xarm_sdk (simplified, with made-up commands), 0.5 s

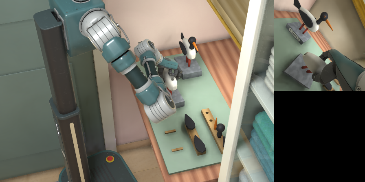R 380 -113 941, 0 -22 -98, 99 -10 2, 42, tips 18 16 125, 23 73 125, 6 73 125, -9 43 55, -22 41 50. Base. Camera -392 -1345 2290, 31 64 -70, 88 -47 -3
arm.set_servo_cartesian([380.4, -112.7, 940.8, 178.6, 12.4, 83.8])
arm.set_gripper_position(373)
arm.move_thumb(17.7, 15.6, 124.8)
arm.move_index(23.3, 72.6, 125.1)
arm.move_middle(6.5, 72.8, 125.2)
arm.move_ring(-9.5, 43.4, 55.0)
arm.move_little(-22.0, 41.4, 50.4)
base.move(0.0, 0.0, 0.0)

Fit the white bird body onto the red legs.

arm.set_servo_cartesian([379.3, -112.0, 941.5, 178.7, 12.2, 83.8])
arm.set_gripper_position(497)
arm.move_thumb(15.7, 11.3, 124.8)
arm.move_index(23.1, 82.0, 125.2)
arm.move_middle(6.5, 82.9, 125.1)
arm.move_ring(-9.4, 41.7, 60.4)
arm.move_little(-21.5, 39.7, 54.9)
base.move(-0.1, -0.1, 0.0)
